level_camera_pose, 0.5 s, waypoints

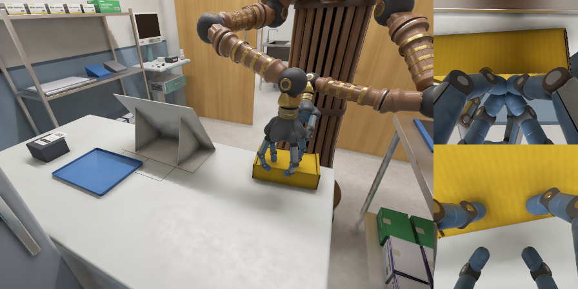R 204 461 613, -3 100 -6, 23 -6 -97, 70, tips 0 -45 179, 50 -5 179, 0 44 179, -45 0 179. L 304 454 751, -33 64 -69, 84 54 11, 7, tips 0 14 176, 11 1 175, 0 -13 175, -11 0 175. Base. Camera 549, -2 52 86, 100 4 0
R551615403497600494523494403070t500500500i500500500m500500500r500500500 L576613438467564431584554511007t500500500i500500500m500500500r500500500 B500500500

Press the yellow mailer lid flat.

R549617402495600492520493402071i493507500 L576613438466564431584554509000t500476483i467499473m499533474r533500474
